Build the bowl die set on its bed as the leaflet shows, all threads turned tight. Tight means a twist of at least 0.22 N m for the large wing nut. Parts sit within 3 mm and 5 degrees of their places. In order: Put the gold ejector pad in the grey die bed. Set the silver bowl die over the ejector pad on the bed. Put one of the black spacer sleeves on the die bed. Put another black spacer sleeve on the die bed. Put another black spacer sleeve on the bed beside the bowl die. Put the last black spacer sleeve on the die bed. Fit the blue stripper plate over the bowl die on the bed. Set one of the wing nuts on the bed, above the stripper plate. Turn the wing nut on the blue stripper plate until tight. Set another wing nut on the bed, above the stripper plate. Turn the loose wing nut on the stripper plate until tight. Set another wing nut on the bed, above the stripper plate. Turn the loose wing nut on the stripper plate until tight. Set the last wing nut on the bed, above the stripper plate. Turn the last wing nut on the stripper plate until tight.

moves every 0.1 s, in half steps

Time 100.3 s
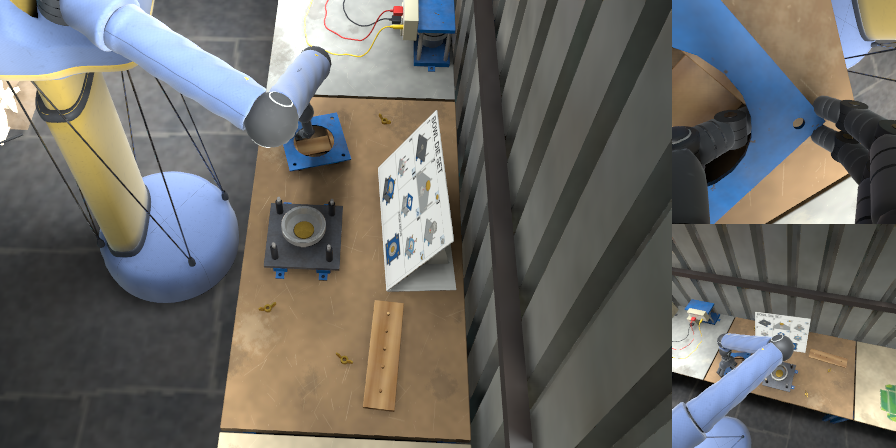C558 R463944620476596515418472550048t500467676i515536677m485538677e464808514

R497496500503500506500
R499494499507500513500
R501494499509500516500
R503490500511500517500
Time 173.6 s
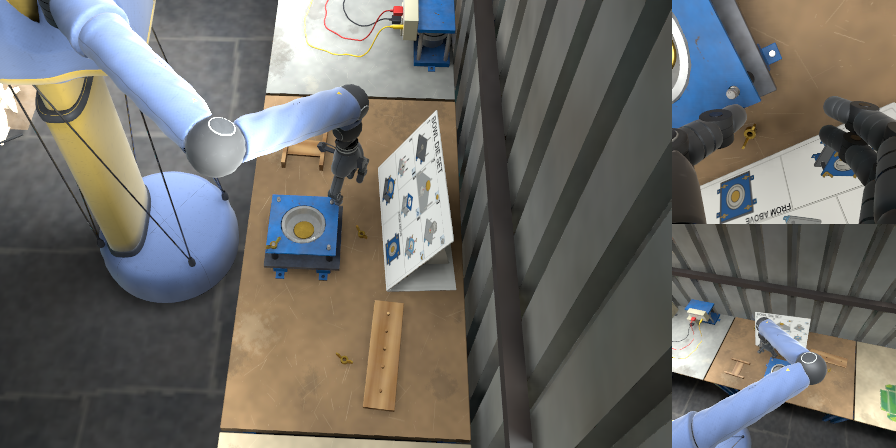C558 R508923550500600500550500587072t500452677i515547678m485547678e439789481

R484496483
hold
hold
R499498501
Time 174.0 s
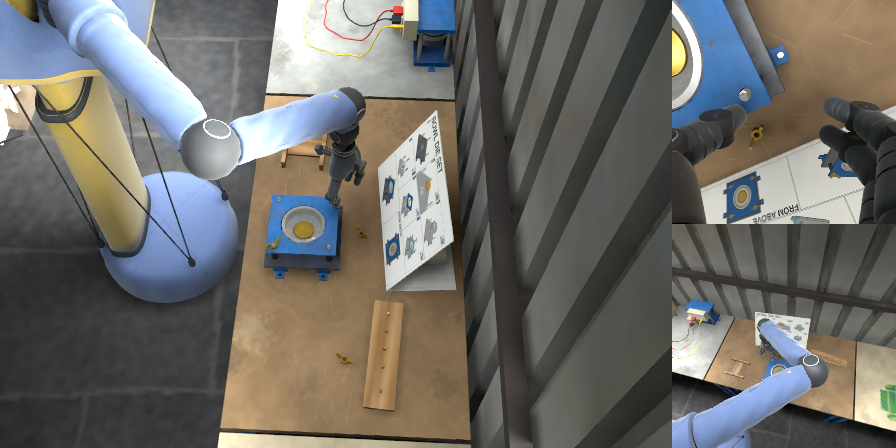C558 R506923547500600500550500587072t500452677i515547678m485547678e437789479

hold
hold
hold
R497494500
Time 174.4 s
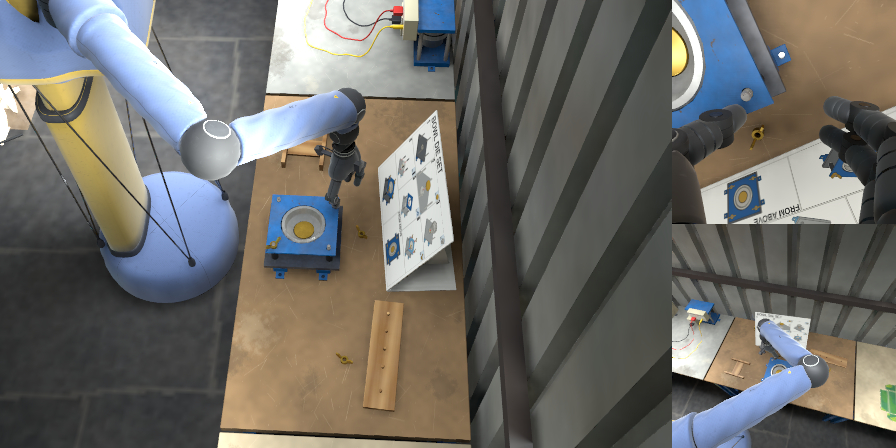C558 R506923547500600500550500587072t500452677i515547678m485547678e436789479

hold
hold
hold
R482498498
R465498498
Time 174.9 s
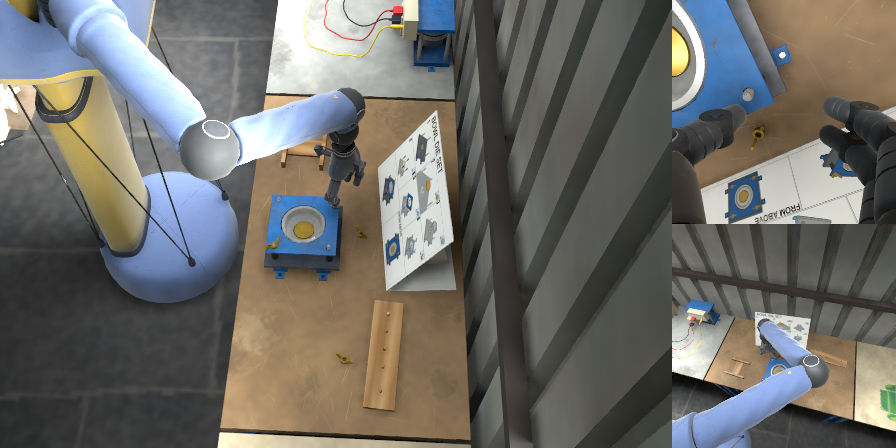C558 R505923547500600500550500587072t500452677i515547678m485547678e435789478

R457496507
R463496519
R477498516
hold
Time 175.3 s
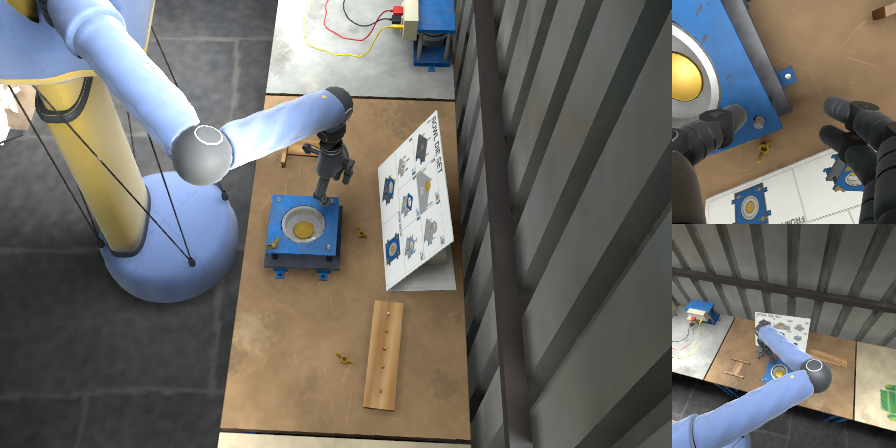C558 R498923548501600499550500587072t500452677i515547678m485547678e433789476

hold
hold
R492496518
R492496535
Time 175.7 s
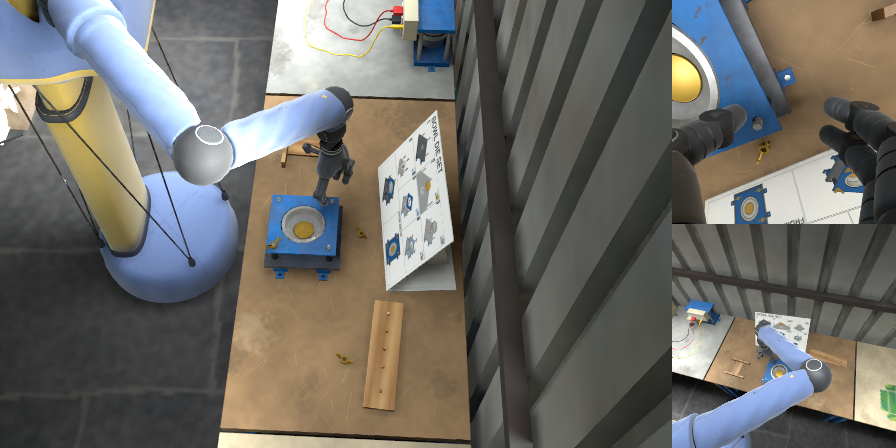C558 R497923549500600500550500587072t500452677i515547678m485547678e433789477

R503496544e526502522
R514498539e530500523
R514498523
R503498509
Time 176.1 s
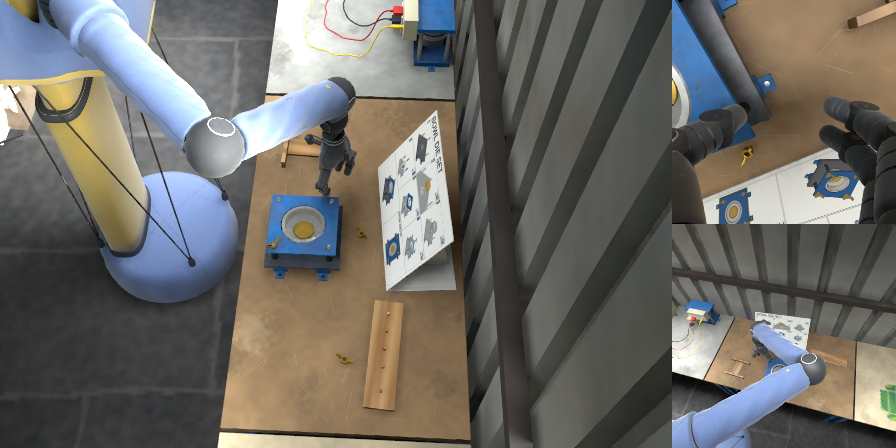C558 R499924557500600499550501587072t500452677i515547678m485547678e439790481

hold
hold
R514498506
R532498508
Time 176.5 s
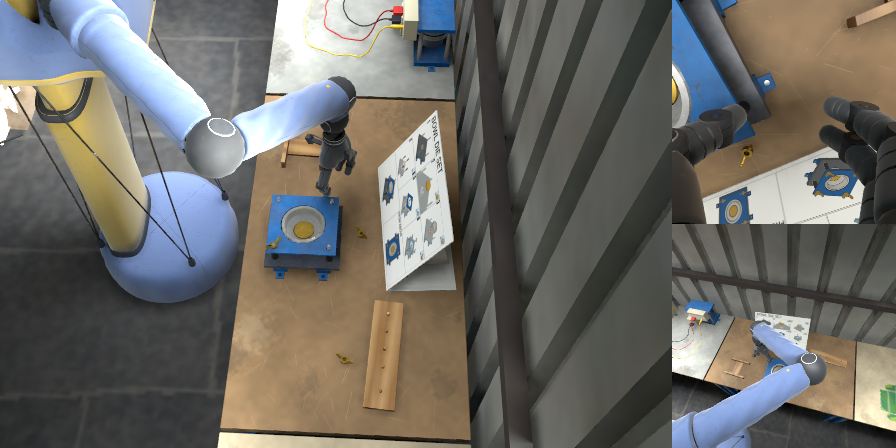C558 R500923557500600500550500587072t500452677i515547678m485547678e439789481

R538496497
R531496487
R517496489
hold
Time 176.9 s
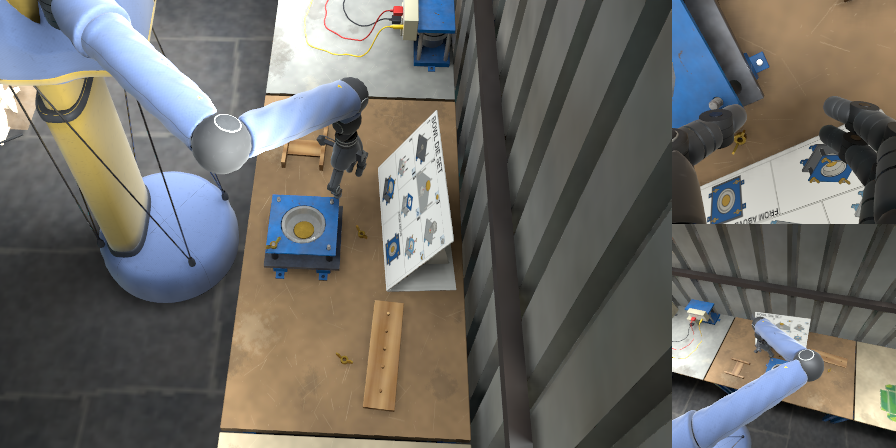C558 R507923555500600500550500587072t500452677i515547678m485547678e441790483

hold
hold
hold
R499498501
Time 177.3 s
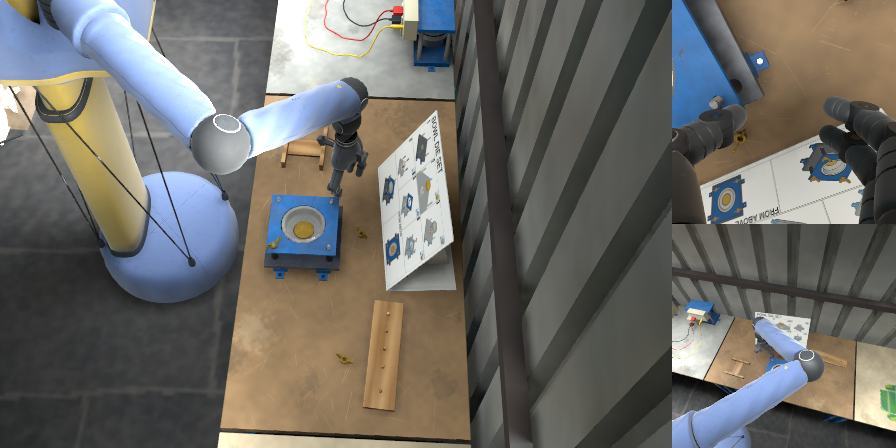C558 R507923555500600500550500587072t500452677i515547678m485547678e441790483

R499498501
R500498503
hold
hold
hold
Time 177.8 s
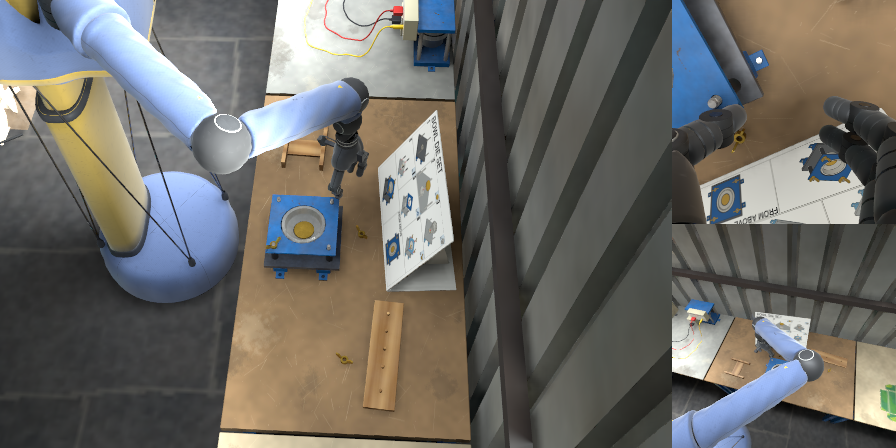C558 R508923555500600500550500587072t500452677i515547678m485547678e442790484

R500498486
R502498468
R491496462e479494481
R481496468
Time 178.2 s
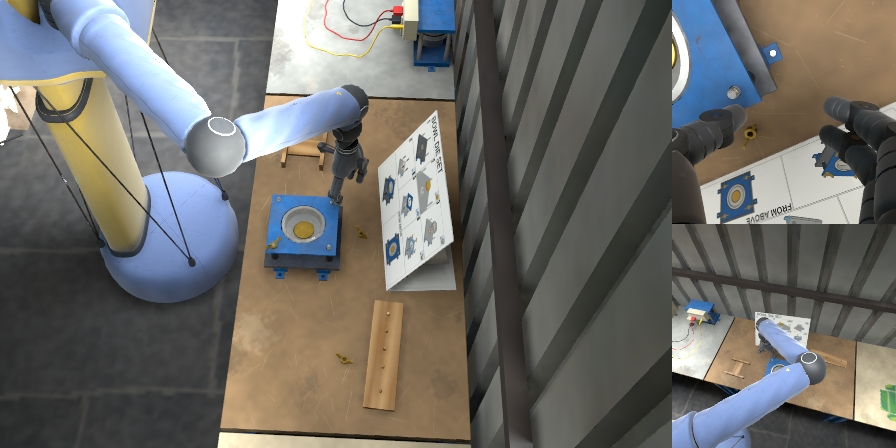C558 R507924548500600500550500587072t500452677i515547678m485547678e439789481

R485496481
R493496496
hold
hold
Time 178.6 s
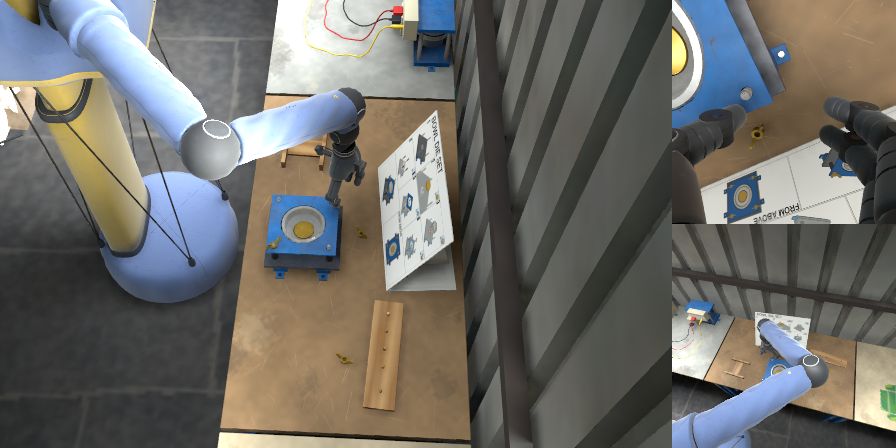C558 R506923547500600500550500587072t500452677i515547678m485547678e437789479

R499478501
R500460497500498500500t500504494i500496494m500496495
R512472478500492500500t500508488i500488482m500488482
R525502457500486500500t500511483i500488483m500488483
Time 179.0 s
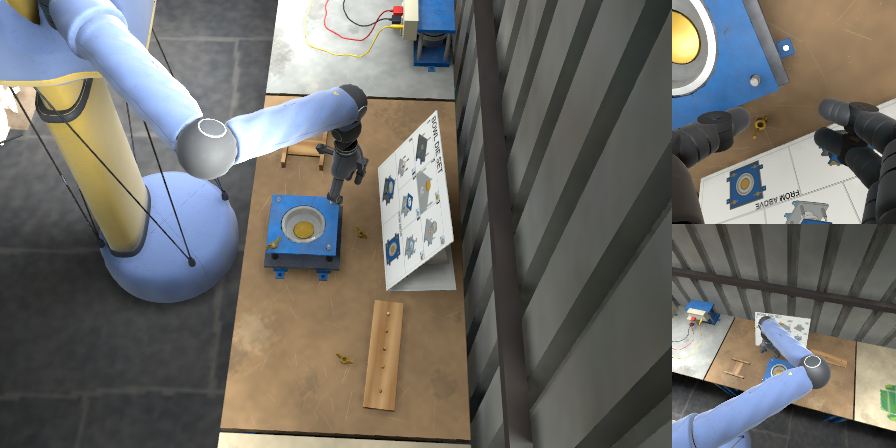C558 R508919543500600500546500589056t500459669i515537667m485537667e435787478

R536544442500484500500t500510488i500493492m500493491
R539576436500482500500t500503499i500502503m500502503e515532513
R534588443499482499500t500495505i500499499m500498499e519536518
R527580455499486499500t500497500i500497497m500497497e516536517
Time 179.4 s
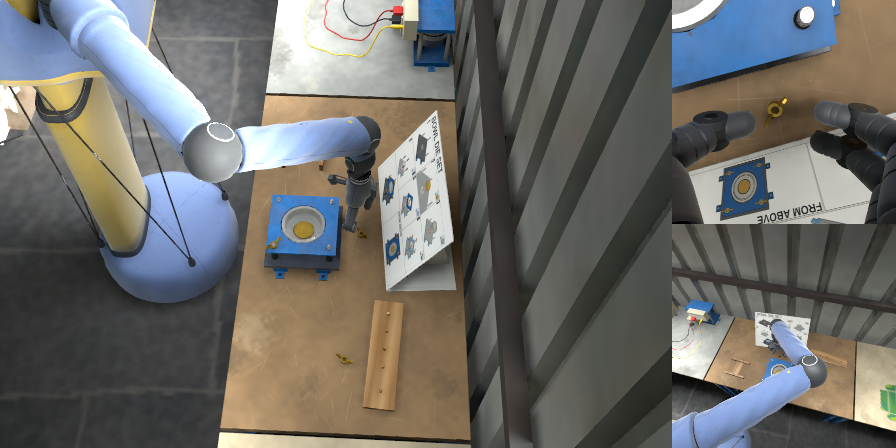C558 R516935531499600500535500594050t500462664i515534663m485534663e437791480

R513564473499492499500t500502495i500497496m500497496e515536516
R503540489t500505494m500499498
R496520498i500500499
Rt500501499
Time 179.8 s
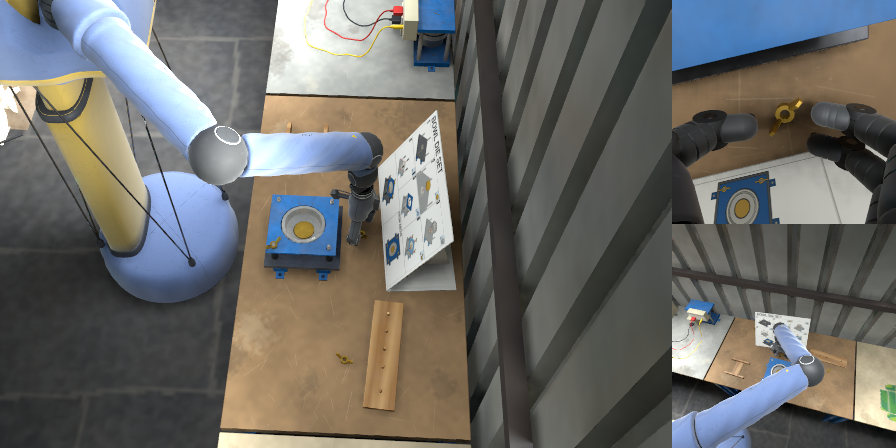C558 R517943528500600500533500594043t500466658i515532660m485532660e439796482

R497498503t500498502i500499500m500499500
Rt500501500i500500501m500500501
R500500503t500501500m500500501
R501508501m500501500e510506510
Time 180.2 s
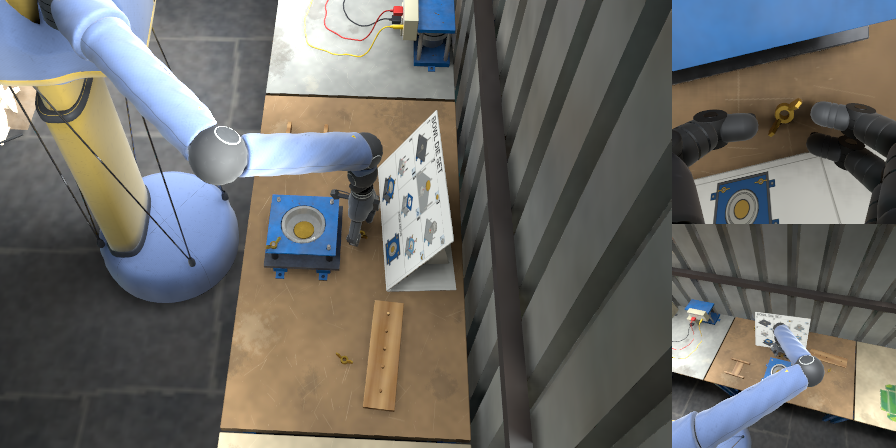C558 R518944528500600500533500594043t500466659i515532661m485532661e439797482

R500520500m500500499e508510512
R499524501499502499500i500500499
R497526503t500505500i500495500m500495500
R499522501t500506500
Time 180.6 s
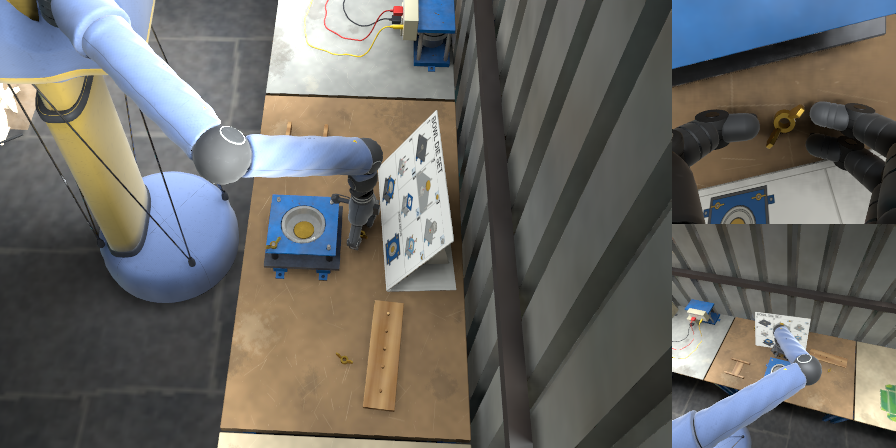C558 R518950528500600499534501594039t500469659i515530660m485530660e441799484

R499518501i500495500m500495500
R499508501t500503500i500494500m500495500
Rt500502500i500494500m500495500
Rt500502500i500495500m500495500
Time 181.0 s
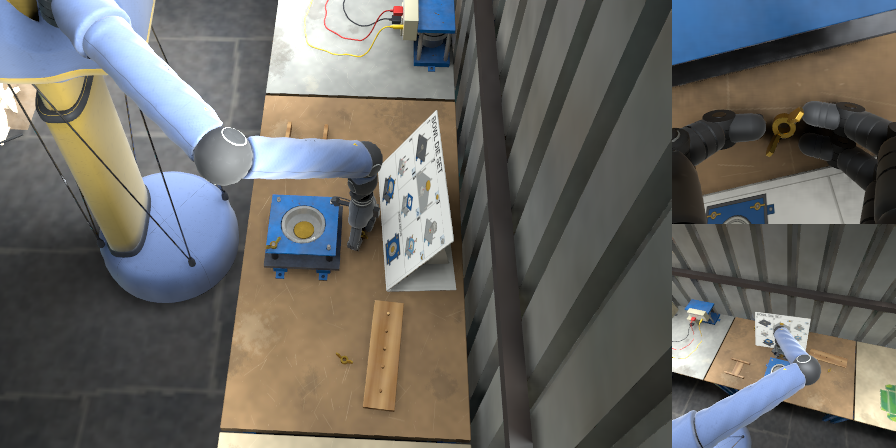C558 R518952528500600499534501594029t500473659i515524660m485524660e441801484

Rt500503500i500495500m500495500
Rt500504500i500495500m500495500
Rt500504500i500495500m500495500
Rt500504500i500495500m500495500
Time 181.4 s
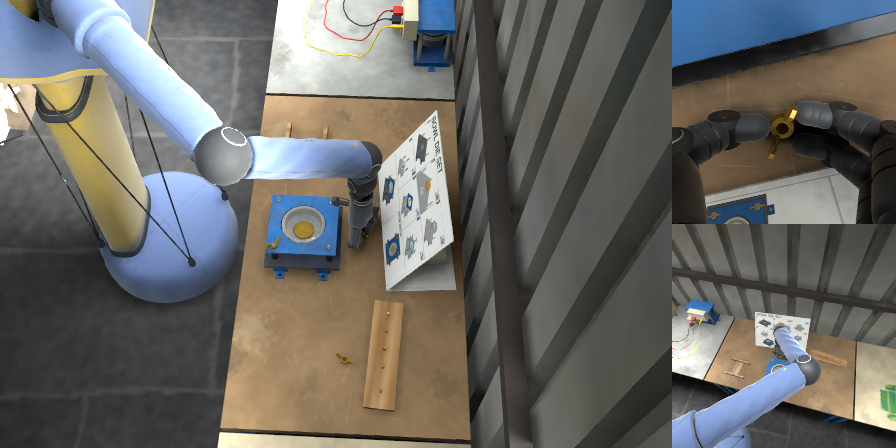C558 R518952528500600499534501594018t500477659i515518660m485518660e441801484

Rt500504500i500495500m500495500
Rt500504500i500495500m500495500
Rt500505500i500495500m500495500
Rt500499499i500500499m500495500
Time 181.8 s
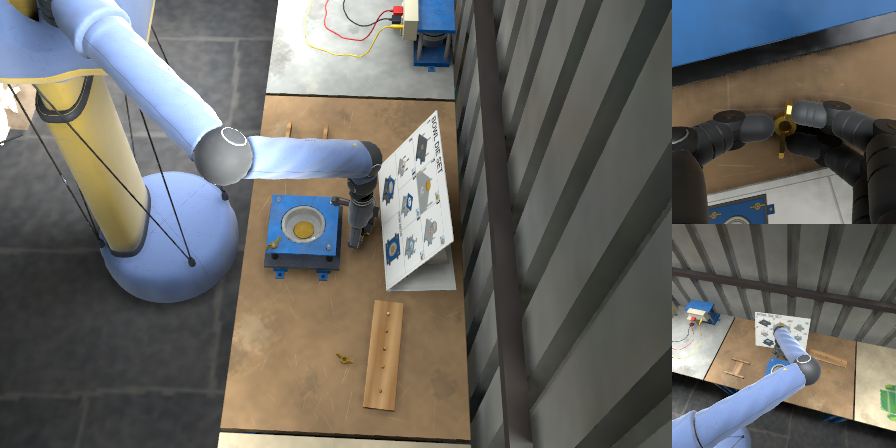C558 R518952528500600499534501594010t500481660i515514661m485513660e441801484

R497498503t500501499i500499499m500499500
Rt500503498i500497498m500499499
Rt500505497i500496498m500499498
hold
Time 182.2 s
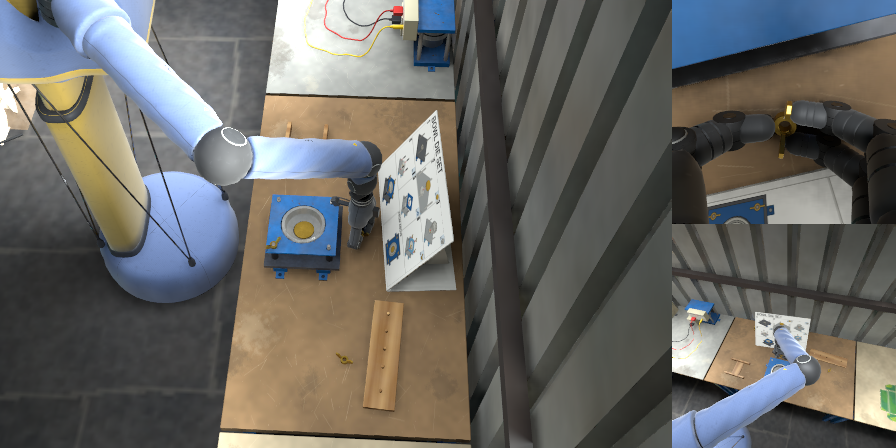C558 R518952528500600499534501594010t500481659i515514660m485512660e441801484

Rt500505498i500496498m500497498
Rt500504499i500496499m500497499
hold
hold
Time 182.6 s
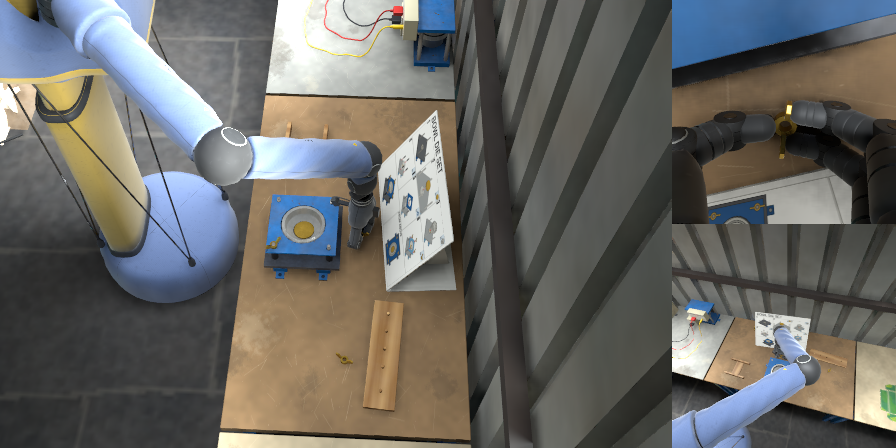C558 R518952528500600499534501594009t500481659i515513660m485512660e441801484

R497494503
Ri500495498
hold
Rt500505498
hold
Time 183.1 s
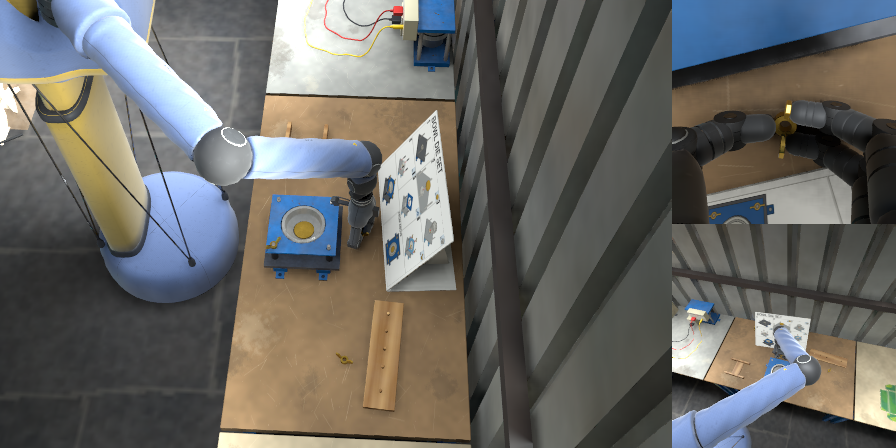C558 R518952528500600499534501594009t500481659i515513660m485512660e441801484

R499486501
R499468501t500504498
R496446504500498500500t500503498i500496498m500498499
R493426507500494500500e489464486
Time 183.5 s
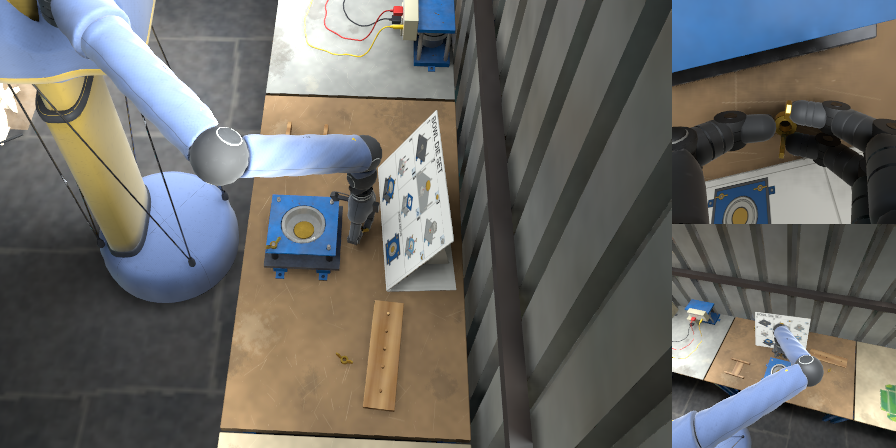C558 R517946528501600499533500594009t500481659i515513661m485512660e439798482

R487416515500488500500e488456484
R481416521501482501500e490458487
R469424529500470503500
R459434538499458501500
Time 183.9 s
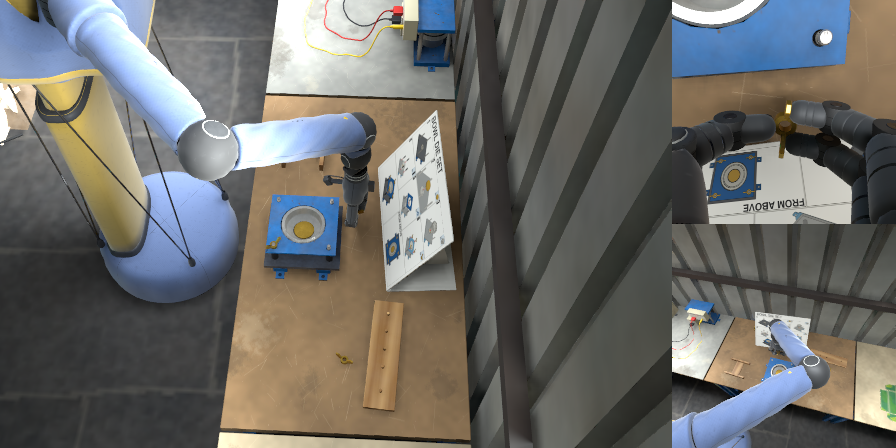C558 R512927533501600500515500599009t500481659i515513661m485512660e436788478

R452454545499452501500
R452474543500454503500
R461486537501462501500
R472494526501472501500t500503499e500494500
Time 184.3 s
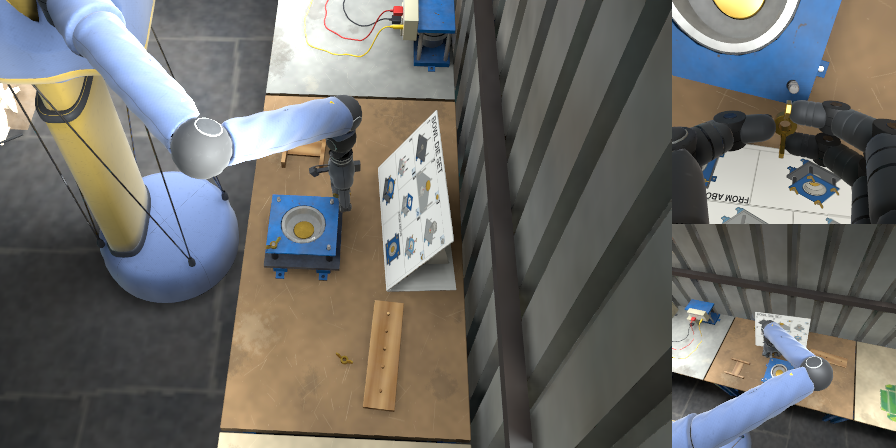C558 R504923540501600500487501599009t500481659i515513661m485512660e433784476

R483498516500484500500
hold
R496496504
R499494501501500501500
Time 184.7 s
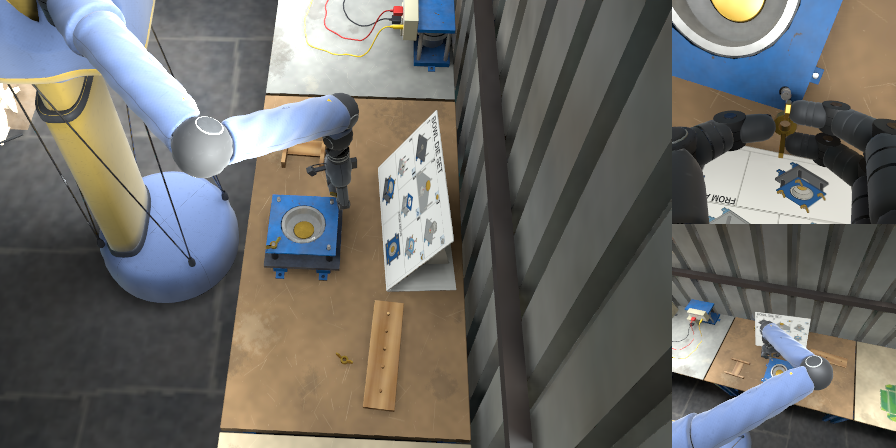C558 R502923542501600500480500598009t500481659i515513661m485512660e433783477

hold
hold
R487500501
R476504498
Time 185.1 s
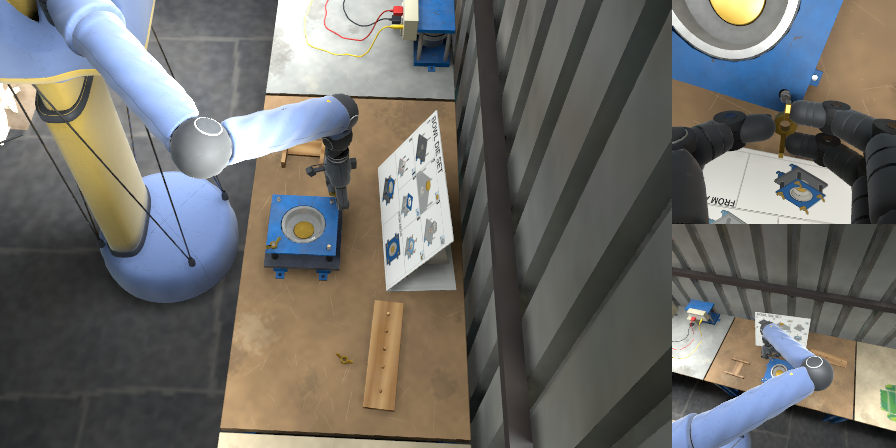C558 R501923542500600500480500598009t500481659i515513661m485512660e433783476

R472506496
R475506496
R483510500
R493514501
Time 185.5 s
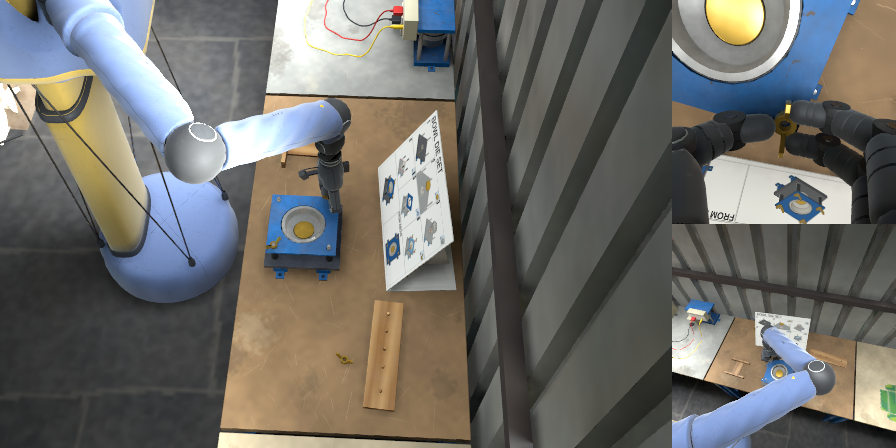C558 R497926541500600500480500598009t500481659i515513661m485512660e430785474

R499514501
R500512503
R499510501
R497504503
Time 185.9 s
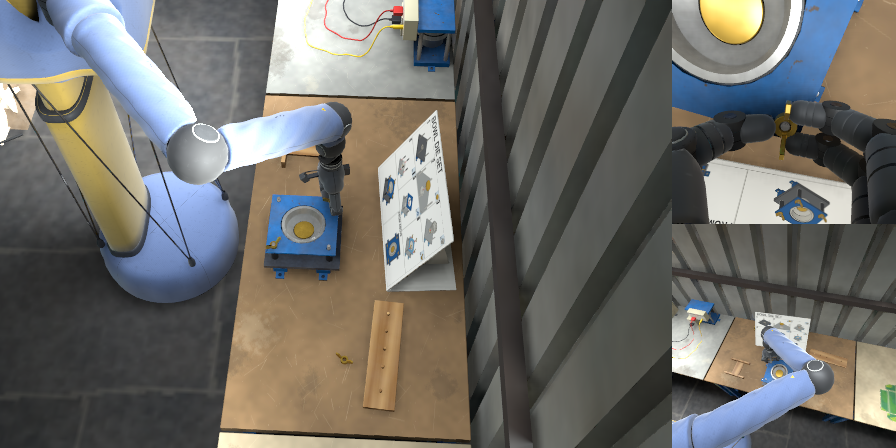C558 R497928541500600500480500598009t500481659i515513660m485512660e431786475

hold
hold
R496498501
R496500501
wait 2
R496500501499540499500t500504498i500496498e500506500
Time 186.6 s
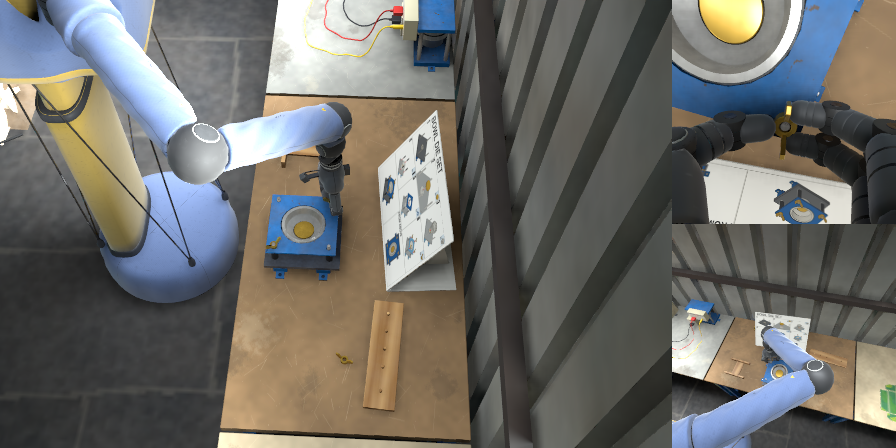C558 R497928541500600500480500598009t500481659i515513660m485512660e431786475

R494500500499580499500t500505498i500495498m500497499
R493498501500598500500m500497498e493518496
R493498501501600499500m500496498
R493500501501598499500t500502499i500497499m500498499
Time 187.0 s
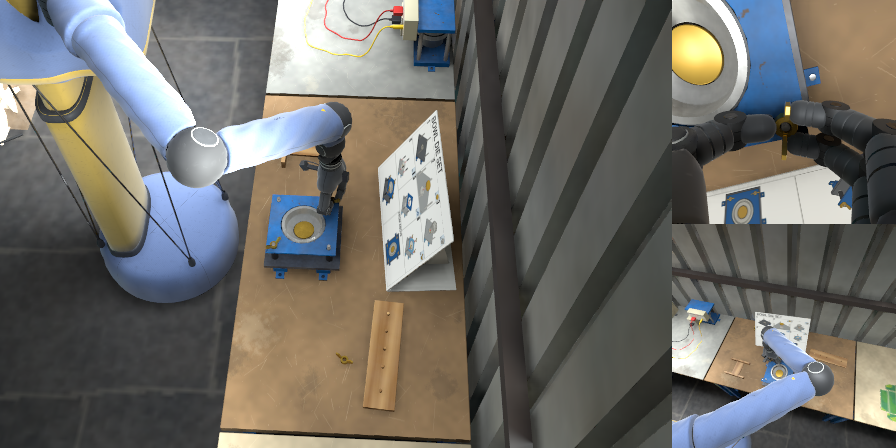C558 R497929541500600500543500590009t500482658i515513660m485513660e430789474

R493500501500600500500t500500499i500499500m500499500e494516497
R493498501500592500500t500499500i500501500m500501500
R494490503500556500500t500497500i500502500m500502500
R496482501t500496500i500504500m500503500
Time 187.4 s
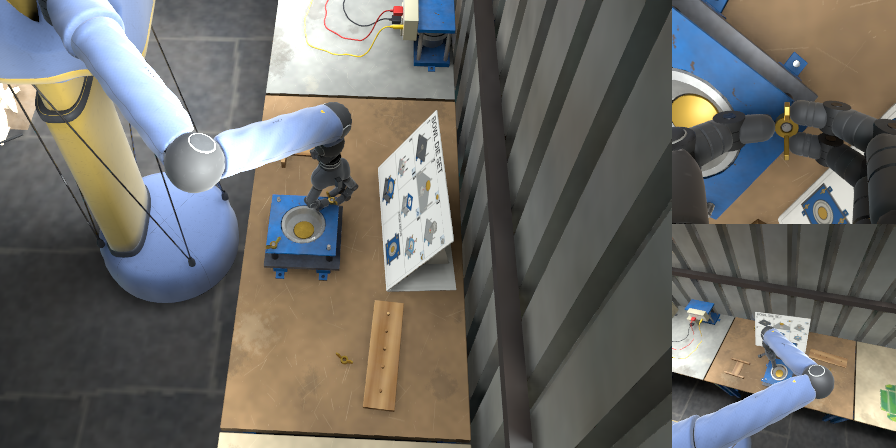C558 R496928541500600500586500551012t500480658i515514660m485515661e429792473

R496472501t500495500i500504499m500503499
R498470504t500489501i500514500m500512499
R511478512t500484504i500520503m500522501
R524488519t500483512i500526516m500528515
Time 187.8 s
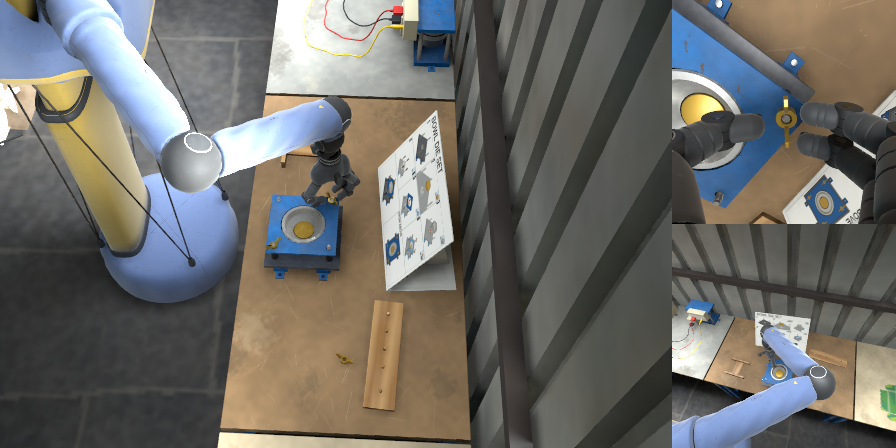C558 R497923542500600500587500550035t500469660i515526661m485526660e428790473

R525494523t500483517i500520518m500521518
R518496527i500512512m500511513
R509496538e525502521
R511496547t500496502i500500501m500499501e535500528
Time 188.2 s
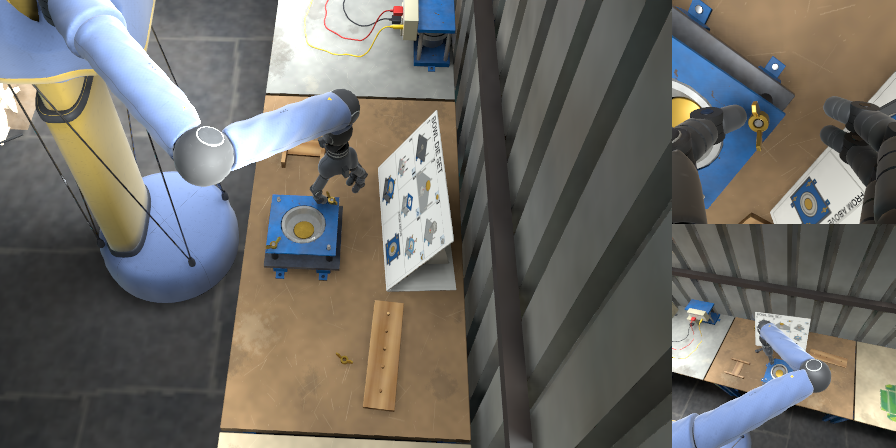C558 R502923548500600500587500550073t500452677i515547678m485548678e434790477

R526496542t500499500
R543498525t500502499
R551494499
R542498474t500505499
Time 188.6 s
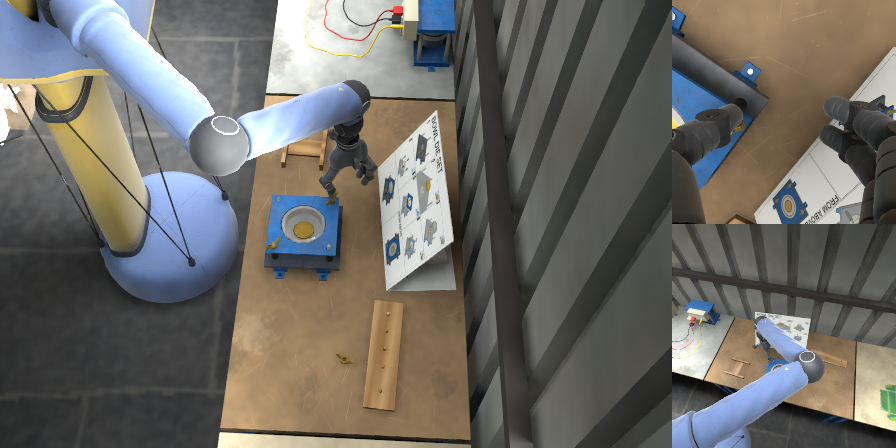C558 R509923553499600500587501550075t500450677i515547678m485547678e441790483

R521496452t500504499
R494496447e471496475
R469496455e464494468
R451498475t500498500e461498468
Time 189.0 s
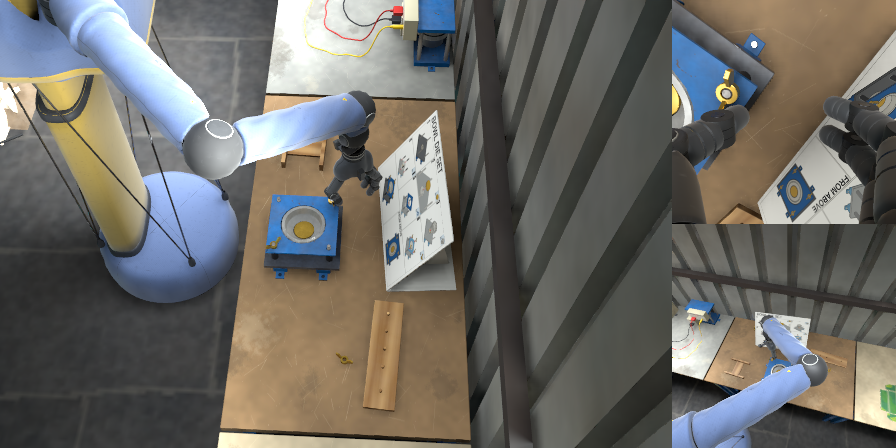C558 R512923544500600500587500549069t500455676i515546678m485547678e436789479

R445498503t500497501e470506477
R453494528t500496501e490500493
R472500549t500496501
R496500556
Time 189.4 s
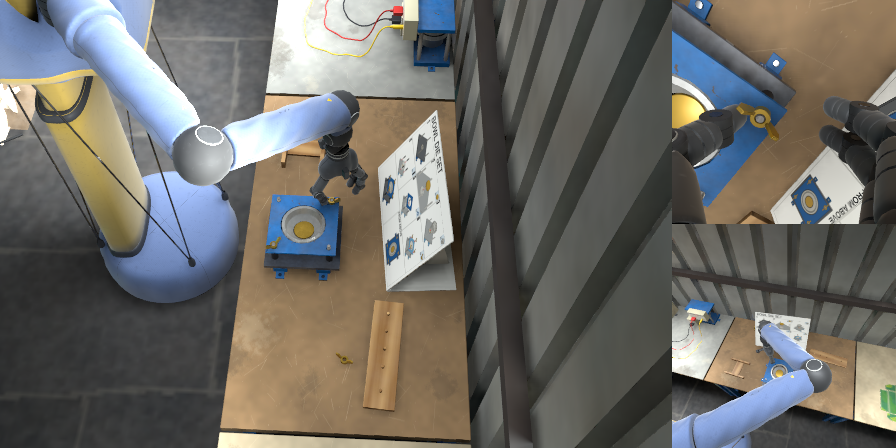C558 R502923545500600500587500550072t500453677i515546678m485547678e434790477

R524496549t500498500
R543496531
R549496503t500502500
R543496479t500504500
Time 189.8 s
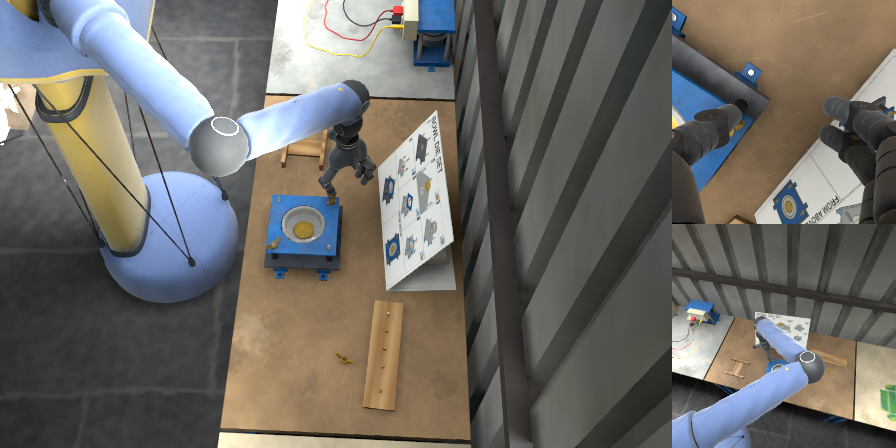C558 R508923553500600500587500550077t500448677i515546678m485547678e440791483

R524496455t500505500e495492494
R501498446
R474496453
R454496469
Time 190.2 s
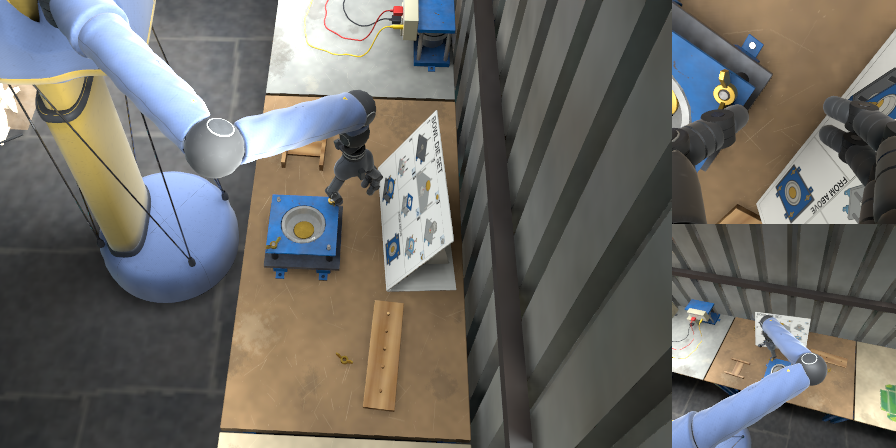C558 R511923543500600500587500549069t500455677i515546678m485547678e437789479

R445498497t500497500
R448498524t500496500
R469498546t500496500
R491498555t500497500
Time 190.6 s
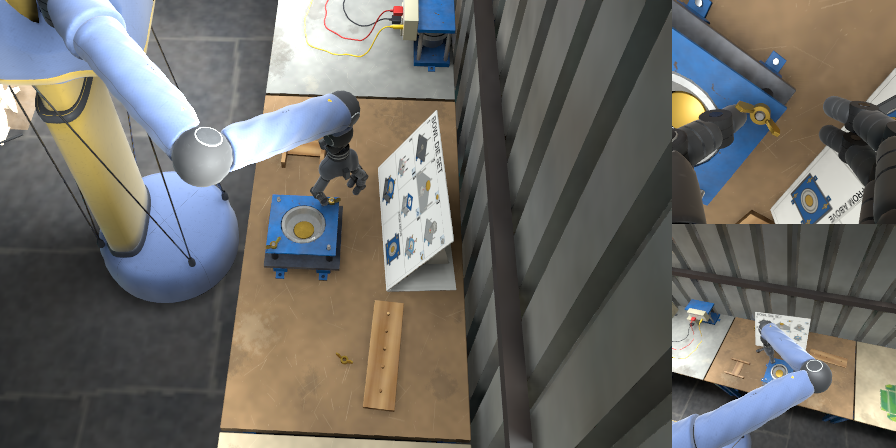C558 R502923546500600500586500550073t500452677i515546678m485547678e433790477

R520498550e537500531
R539496535
R548496507t500502500
R544496483t500503500
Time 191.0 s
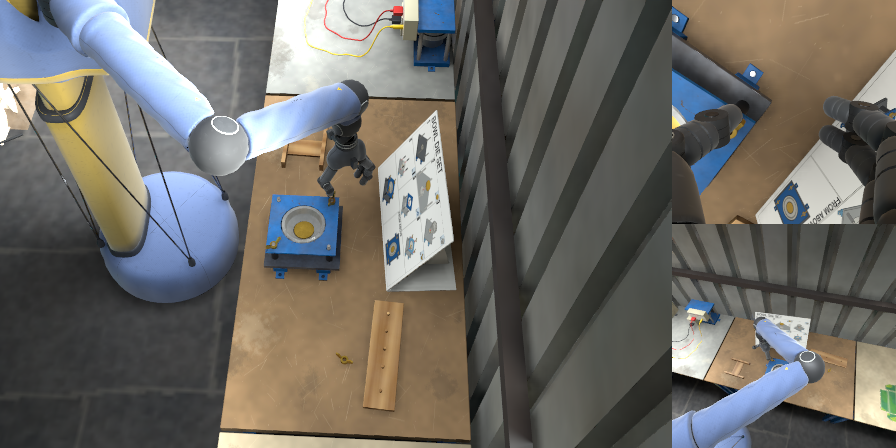C558 R508923553500600499587501550076t500448677i515546678m485547678e441790483

R529496461t500504500
R507496446
R480496450t500501500
R459496465
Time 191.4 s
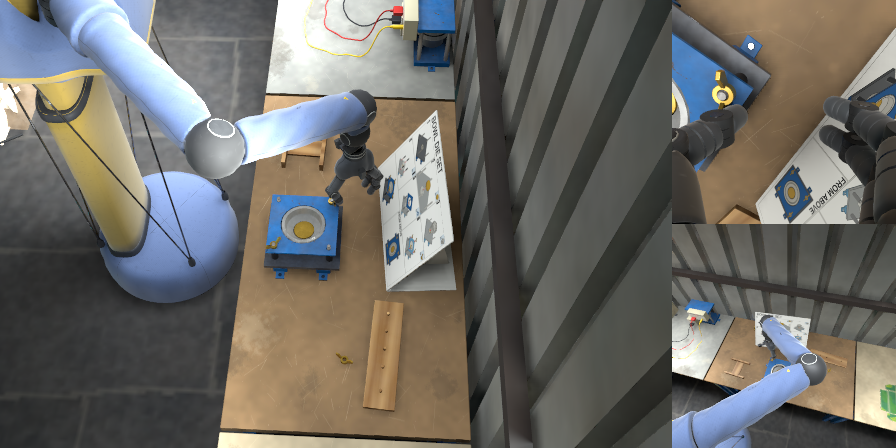C558 R511923544500600500587500549070t500454676i515546678m485547678e437790480

R445498491e467500474
R446498518t500497500e481500485
R462498541e501504501
R483498552t500497500e519504515
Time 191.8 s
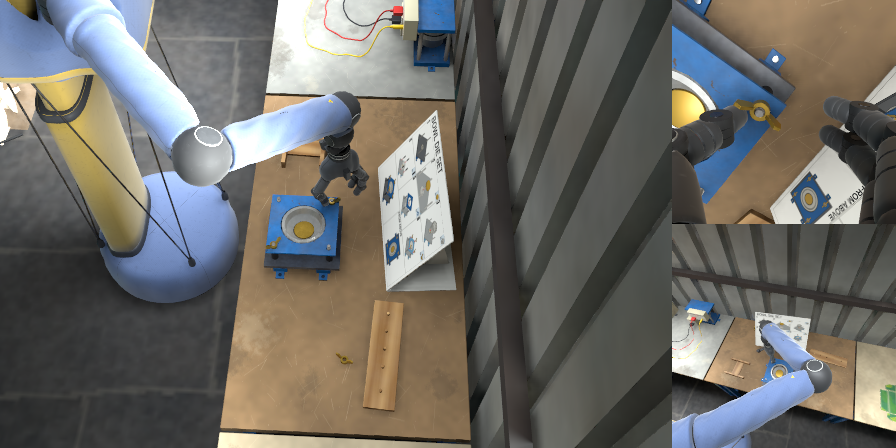C558 R502923545500600500587500550072t500452676i515546678m485547678e433789476

R504498548t500498500
R519496537t500501500
R520496527t500505500
R521496522t500510500
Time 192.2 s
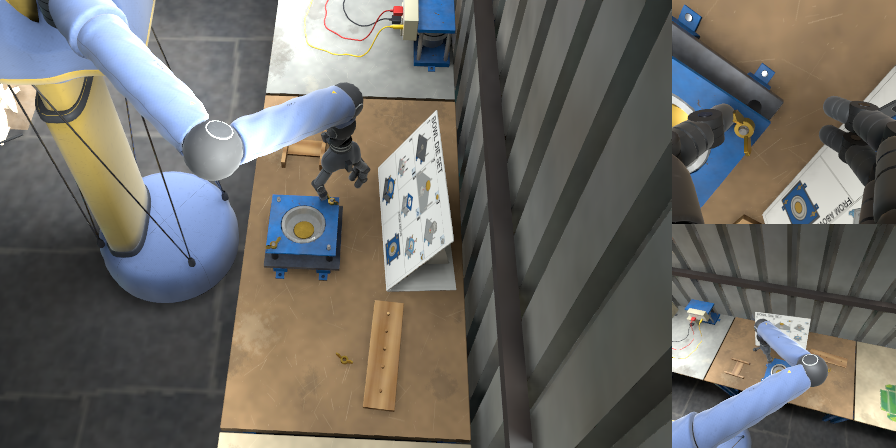C558 R504923551499600499586501551084t500441676i515546678m485547678e438790480

R518496516t500514500
R517496515t500518500
R514496512t500522500
Rt500525499
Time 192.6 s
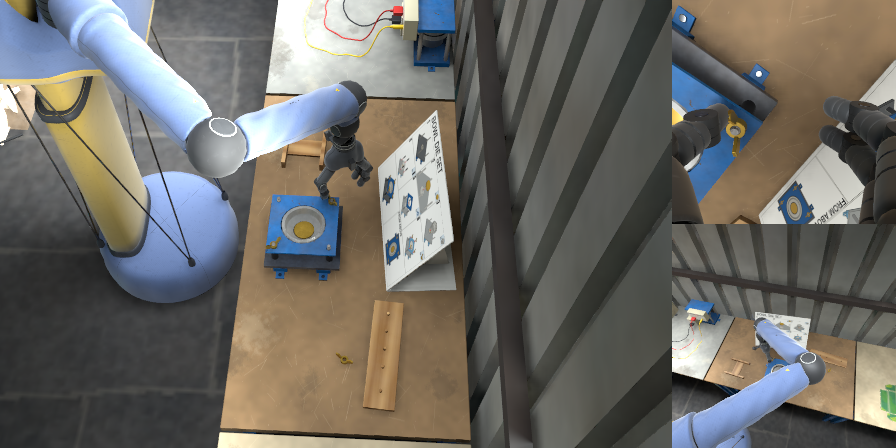C558 R505923552499600499586501551087t500438676i515546678m485547678e440790482

Rt500528499
Rt500531498
R510494510t500533497
R500494508t500534497
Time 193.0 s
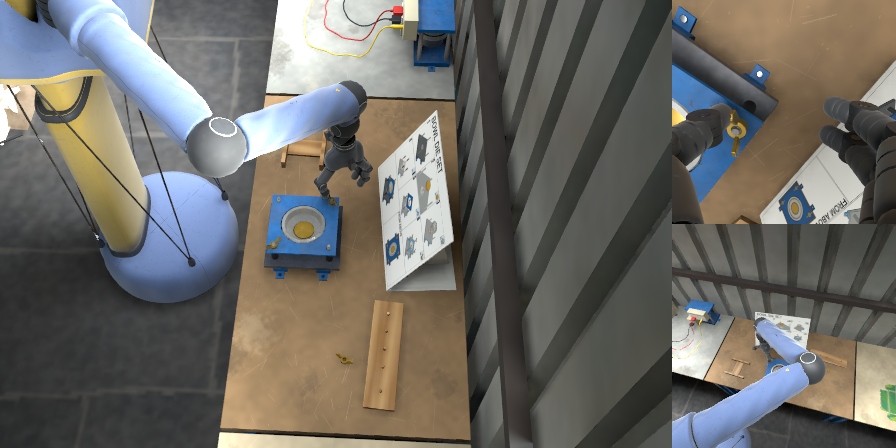C558 R505923552499600499586502550084t500440677i515546678m485547678e440790482

R490494507t500535496
R486488505t500534495
R486480505t500531494
R493462510t500527494
